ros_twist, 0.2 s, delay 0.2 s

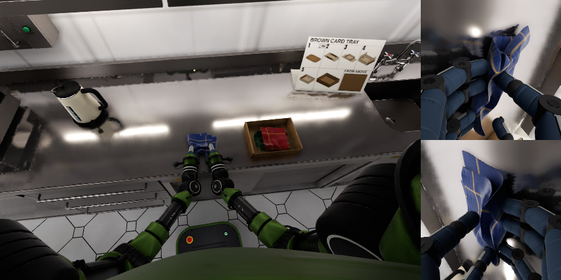R 516 -65 39, 76 14 -64, -65 4 -76, 24, tips 0 -21 145, 12 20 147, -12 20 147. L 524 11 35, 74 -16 -65, 66 2 75, 6, tips 0 11 145, 12 -11 147, -12 -12 146. Base. Camera 97 -10 917, 48 -7 -88, -15 -99 0

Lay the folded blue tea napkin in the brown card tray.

right_twist: {linear: {x: -0.031, y: -0.002, z: 0.017}, angular: {x: 0.00, y: 0.00, z: 0.00}}
right_gripper: {position: 0.024}
right_thumb: {thumb_x: 0.000, thumb_y: 0.000, thumb_z: 0.000}
right_index: {index_x: 0.000, index_y: 0.000, index_z: 0.000}
right_middle: {middle_x: 0.000, middle_y: 0.000, middle_z: 0.000}
left_twist: {linear: {x: 0.000, y: 0.000, z: 0.000}, angular: {x: 0.00, y: 0.00, z: 0.00}}
left_gripper: {position: 0.000}
left_thumb: {thumb_x: 0.000, thumb_y: -0.013, thumb_z: 0.002}
left_index: {index_x: 0.000, index_y: 0.017, index_z: -0.002}
left_middle: {middle_x: 0.000, middle_y: 0.013, middle_z: 0.001}
cmd_vel: {linear: {x: 0.000, y: 0.000}, angular: {z: 0.00}}
